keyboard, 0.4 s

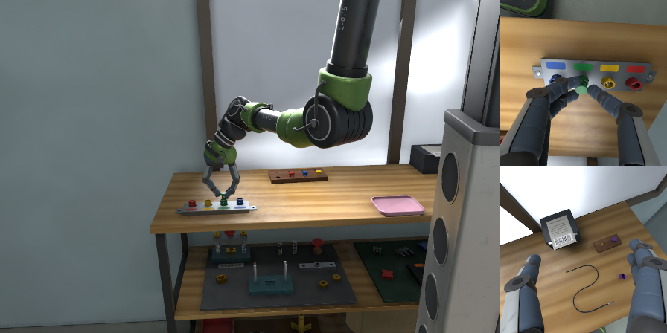R 676 292 1115, 19 71 68, 96 0 -27, 126, tips 0 -75 146, 12 74 147, -12 74 147. L -93 439 1012, 0 100 0, -100 0 2, 11, tips 0 15 145, 12 -13 147, -12 -14 147. Base. Camera 494, -1 34 94, 100 3 0

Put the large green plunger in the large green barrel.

L> f9 s1 x4
